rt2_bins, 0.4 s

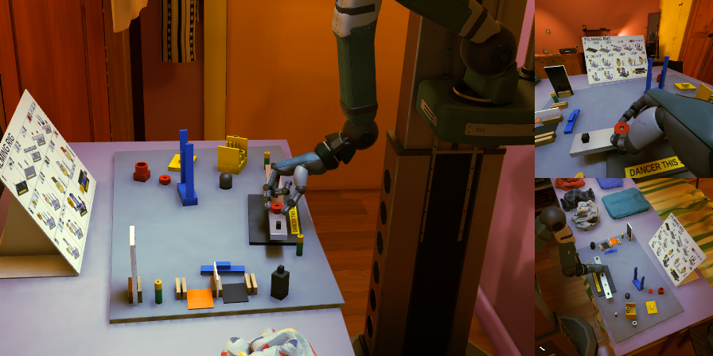R 166 -447 87, 57 -38 -73, -55 -84 1, 11, tips 15 29 124, 16 65 126, 7 45 63. Base. Camera 1561 -647 885, -88 11 -46, 11 99 4

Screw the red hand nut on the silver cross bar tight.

0 128 128 128 128 128 128 195 127 120 128 127 134 128 128 128 133 128 128 128
